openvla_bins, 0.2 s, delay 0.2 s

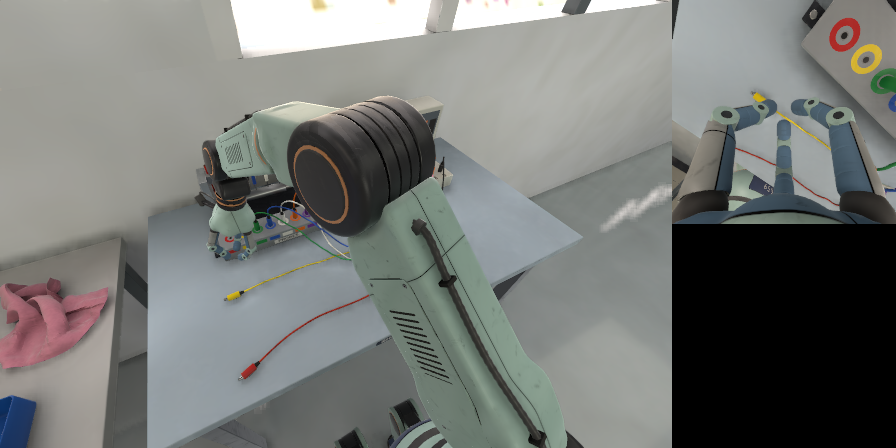R -246 68 666, -19 75 63, 81 -25 53, 20, tips 0 -18 146, 15 9 146, -16 9 146. Base. Camera 631, 0 -69 -73

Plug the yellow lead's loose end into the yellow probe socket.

130 145 127 128 129 134 27 128 128 128 128 128 128 128 128 128 128 128 128
